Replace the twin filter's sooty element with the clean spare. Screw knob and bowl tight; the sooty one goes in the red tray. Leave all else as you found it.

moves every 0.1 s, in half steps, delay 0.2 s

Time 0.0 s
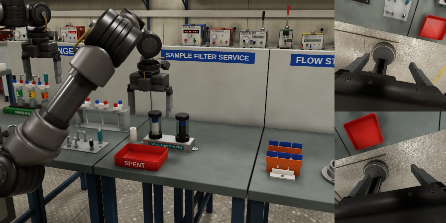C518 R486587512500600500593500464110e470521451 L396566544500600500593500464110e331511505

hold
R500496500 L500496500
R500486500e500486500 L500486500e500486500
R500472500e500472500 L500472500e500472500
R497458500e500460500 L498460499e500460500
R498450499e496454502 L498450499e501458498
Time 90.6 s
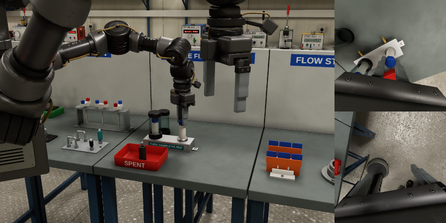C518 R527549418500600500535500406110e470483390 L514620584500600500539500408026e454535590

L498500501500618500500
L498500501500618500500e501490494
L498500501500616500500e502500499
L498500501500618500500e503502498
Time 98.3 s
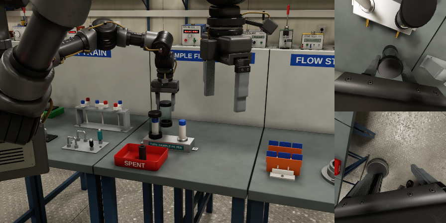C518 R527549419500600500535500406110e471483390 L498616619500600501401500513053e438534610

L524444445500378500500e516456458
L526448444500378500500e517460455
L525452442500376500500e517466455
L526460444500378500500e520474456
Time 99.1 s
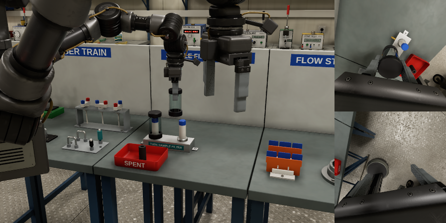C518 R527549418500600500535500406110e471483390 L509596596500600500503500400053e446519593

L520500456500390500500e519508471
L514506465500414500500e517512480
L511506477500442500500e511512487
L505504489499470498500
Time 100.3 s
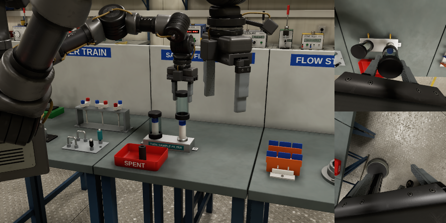C518 R527549418500600500535500406110e471483390 L514596584500600500585500448053e452521584

L498554501e508546521
L498564501e509558526
L498566501e507556522
L500560500e506550515
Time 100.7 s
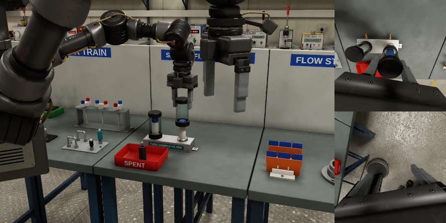C518 R527549418500600500535500406110e470483390 L514605584500600500585500448053e453526587

L499550498
L499536498
L499522498
L500510500
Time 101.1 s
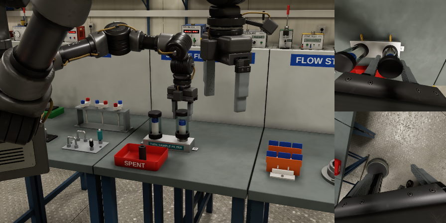C518 R527549419500600500535500406110e471483390 L514617584500600500585500448053e454536590

L500506500
L499504498500520500500
L499504498500558500500e498484497
L499504498500594500500
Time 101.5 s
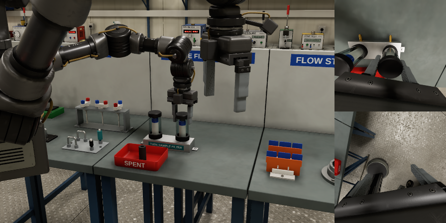C518 R527549418500600500535500406110e471483390 L514619584500600500585500447053e455538591

L499504498500614500500
L499504498500624500500
L499504498500628500500
L499504498500630500500
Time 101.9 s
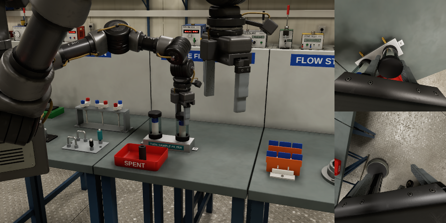C518 R527549418500600500535500406110e471483390 L514619584500600500536500407053e454535590

L497504500500628500500
L498504501500628500500e500494497
L498504501500628500500e502500499
L498502501500630500500e501504502
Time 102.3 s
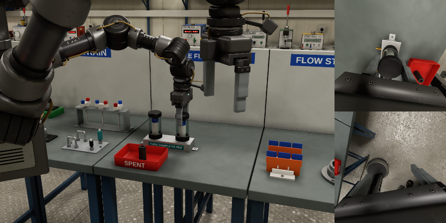C518 R527549418500600500535500406110e471483390 L514619584500600500450500413053e454531588

L498502501500628500500e501504502
L498502501500626500500e501504502
L498502501500626500500e502502499
L500502503500626500500e502500499
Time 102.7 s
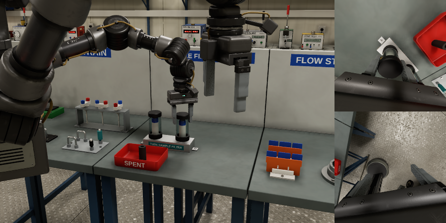C518 R527549418500600500535500406110e471483390 L514619584500600500401500486053e454531588

L501502502500626500500e500502500
L501502502500626500500e502502499
L501502502500626500500e500502500
L501502502500628500500e498500501
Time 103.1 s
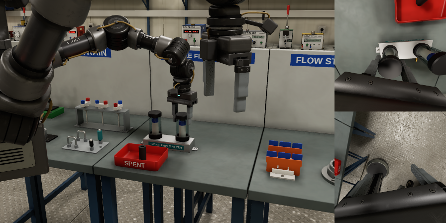C518 R527549418500600500535500406110e471483390 L514619584500600500426500567053e454531588

L501502502500628500500e498500501
L501502502500628500500e498500501
L501502502500626500500e498500501
L502502499500626500500e498500501
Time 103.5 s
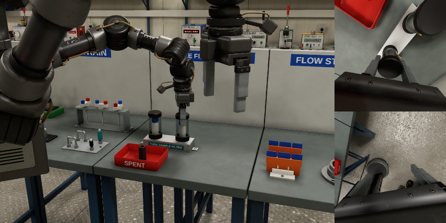C518 R527549418500600500535500406110e471483390 L514619584500600500507500600053e454531588

L502502499500628500500e498500501
L502500499499626498500e500500503
L502500499499626498500
L502500499500628500500
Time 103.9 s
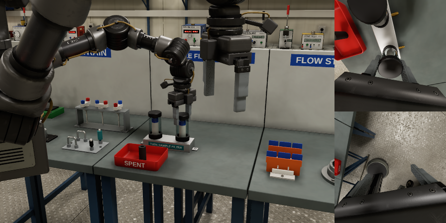C518 R527549419500600500535500406110e471483390 L514619584500600500582500558053e454531588

L502500499500626500500
L499498498500612500500
L499494498500586500500
L499494498500554500500
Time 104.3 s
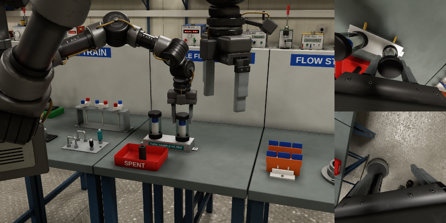C518 R527549419500600500535500406110e471483390 L514619584500600500596500473053e454528586

L499492498500526500500
hold
hold
L499494498500498500510
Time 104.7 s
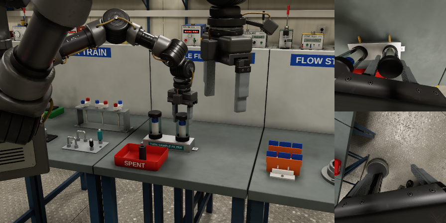C518 R527549419500600500535500406110e471483390 L514619584500600500582500443053e454525585

hold
hold
hold
L500502503500494500500
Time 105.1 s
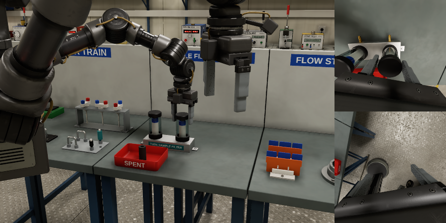C518 R527549418500600500535500406110e471483390 L514618584500600500582500443063e453524585

L501502502500462500500
L500500500500424500500
L499500498500394500500
L500500500500380500500e501536519
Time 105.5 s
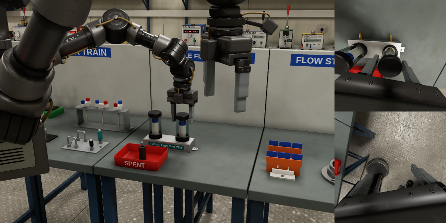C518 R527549419500600500535500406110e471483390 L514618584500600500591500458063e453525585

L498502501500374500500
L498502501500374500500
L500500500500376500500
L500500500500376500500e502516503
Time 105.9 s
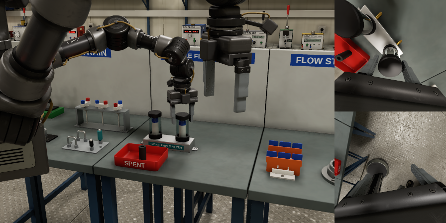C518 R527549418500600500535500406110e471483390 L514618584500600500592500540063e454531589

L498500501500374500500e501506502
L500500500500374500500e502496496
L500500500500372500500
L499500498500374500500e502502499
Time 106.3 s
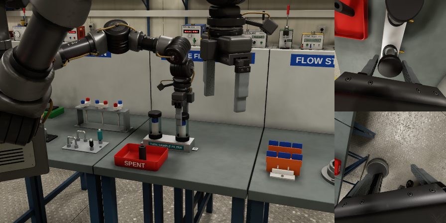C518 R527549418500600500535500406110e470483390 L514618584500600500528500596063e454535590

L498500501500376500500e502494496
L500500500500376500500e502496496
L500500500500374500500e502504499
L499500498500374500500e502502499
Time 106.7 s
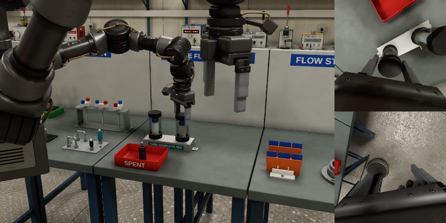C518 R527549419500600500535500406110e471483390 L514619584500600500443500582063e454534590

L498500501500374500500e500498500
L500500500500374500500e500500500
L498502501500374500500e500500500
L500500500500376500500e502502499
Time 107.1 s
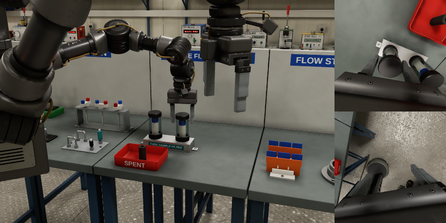C518 R527549418500600500535500406110e471483390 L514619584500600500400500507063e454534589

L500500500500376500500e500500500
L500500500500374500500e500500500
L500500500500372500500e500500500
L500500500500374500500e500502500
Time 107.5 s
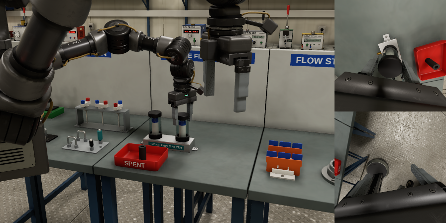C518 R527549418500600500535500406110e471483390 L514619584500600500432500427063e454535589

L500500500500374500500e498502501
L500500500500374500500e498500501
L500500500500374500500
L500500500500378500500e499512506
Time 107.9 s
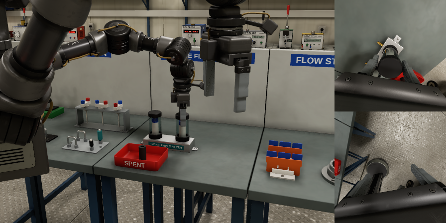C518 R527549418500600500535500406110e471483390 L514619584500600500514500401063e454535589

L498502501500400500500
L498500501500428500500
L497500500500460500500
hold
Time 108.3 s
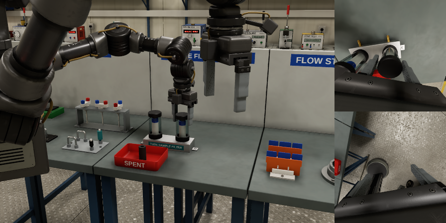C518 R527549418500600500535500406110e471483390 L514619584500600500579500439063e455537590

hold
hold
L500500500500500500478
hold
hold
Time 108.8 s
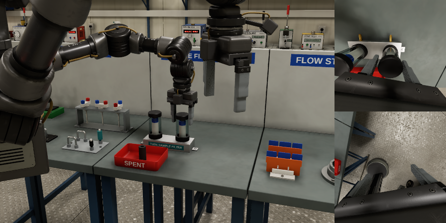C518 R527549418500600500535500406110e471483390 L514619584500600500586500448063e455538591

hold
hold
hold
L500500500500522500500
L500500500500558500500e498484497
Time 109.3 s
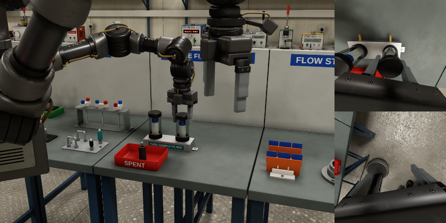C518 R527549418500600500535500406110e471483390 L514619584500600500586500448053e455538591

L500500500500592500500
L500500500500614500500
L500500500500622500500
L500500500500624500500
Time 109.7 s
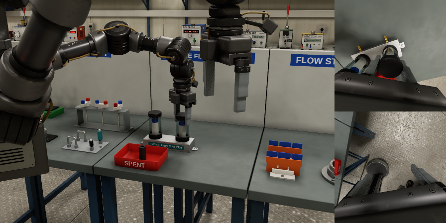C518 R527549418500600500535500406110e471483390 L514619584500600500554500416053e454536590

L500500500500626500500
L500500500500628500500e501486492
L500500500500626500500e500496497
L500500500500626500500e502502499
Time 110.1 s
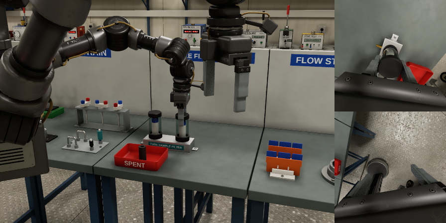C518 R527549418500600500535500406110e471483390 L514619584500600500469500405053e454532588

L500500500500626500500e502502499
L500500500500626500500e500500500
L500500500500628500500e502500499
L500500500500626500500e502502499
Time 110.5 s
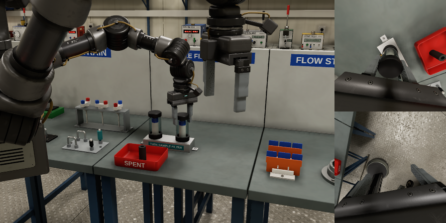C518 R527549419500600500535500406110e471483390 L514619584500600500407500464053e454531588

L500500500500624500500e502502499
L500500500500624500500e502500499
L500500500500626500500e502500499
L500500500500628500500e500500500
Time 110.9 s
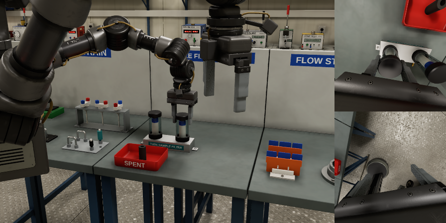C518 R527549419500600500535500406110e471483390 L514619584500600500413500550053e454531588

L500500500500628500500e500502500
L500500500500628500500e500500500
L500500500500628500500e500500500
L500500500500626500500e500500500
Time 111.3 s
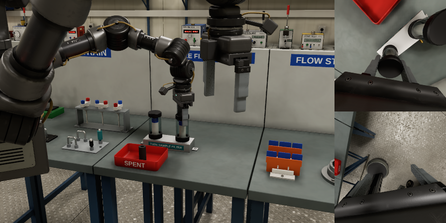C518 R527549419500600500535500406110e471483390 L514619584500600500485500599053e454531588

L500500500500628500500e498500501
L500500500500626500500e498500501
L500500500500628500500e498500501
L500500500500628500500
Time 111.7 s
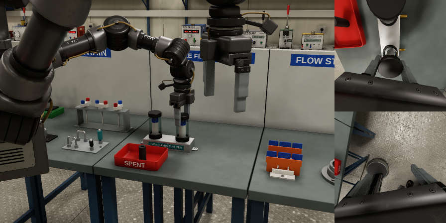C518 R527549418500600500535500406110e471483390 L514619584500600500567500574053e454531588

L500500500500626500500
L500500500500624500500
L500500500500612500500
L500500500500590500500
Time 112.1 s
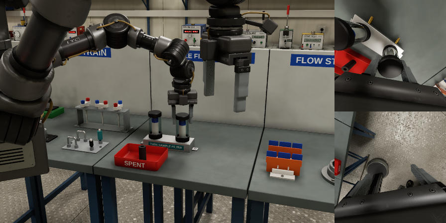C518 R527549418500600500535500406110e471483390 L514619584500600500600500495053e454529587

L500500500500556500500
L500500500500526500500
hold
hold
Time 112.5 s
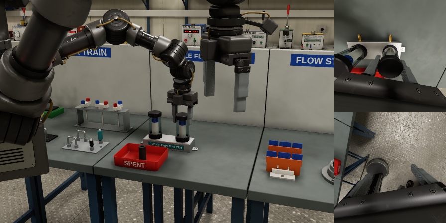C518 R527549418500600500535500406110e471483390 L514619584500600500584500446054e454525585

L500500500500506500510
hold
hold
hold
L498496501500502500527
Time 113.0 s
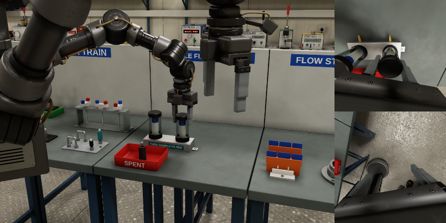C518 R527549419500600500535500406110e471483390 L514619584500600500583500445060e454525585

L500476500
L500454500500498500500
L499436498
L496430498
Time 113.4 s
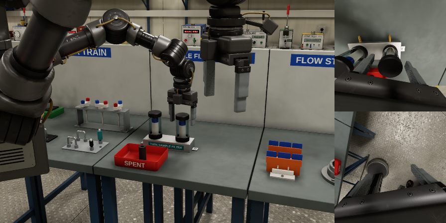C518 R527549419500600500535500406110e471483390 L514618584500600500582500443090e453524585

L483428487
L468430476500502500500
L446438460
L435446448
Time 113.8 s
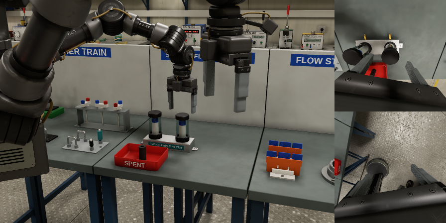C518 R527549418500600500535500406110e471483390 L513604583500600500583500444090e450515583

L439456453e455448510
L453466463
L475482479
hold
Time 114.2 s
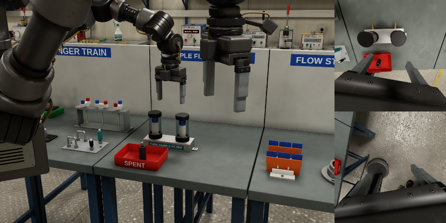C518 R527549419500600500535500406110e471483390 L502593574501600500582500443090e441503586

hold
hold
hold
hold
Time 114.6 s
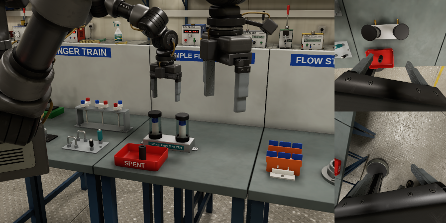C518 R527549418500600500535500406110e470483390 L498591571500600500582500443090e438501586

hold
hold
hold
hold
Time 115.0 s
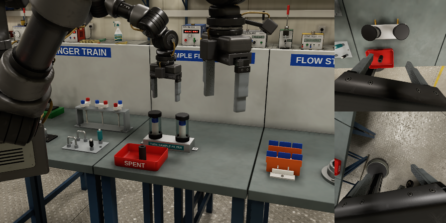C518 R527549418500600500535500406110e470483390 L498591571500600500582500443090e438501586

hold
hold
hold
hold
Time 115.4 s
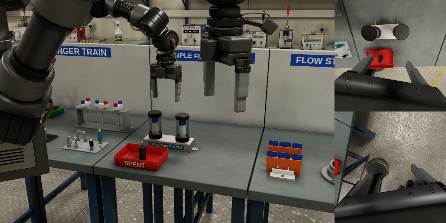C518 R527549419500600500535500406110e471483390 L499591571500600500582500443090e438501586

hold
hold
hold
hold
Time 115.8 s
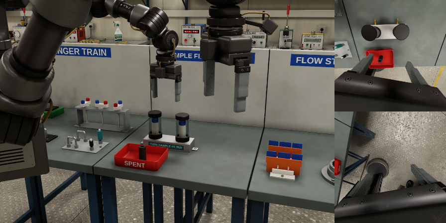C518 R527549418500600500535500406110e471483390 L498591571500600500582500443090e438501586

done
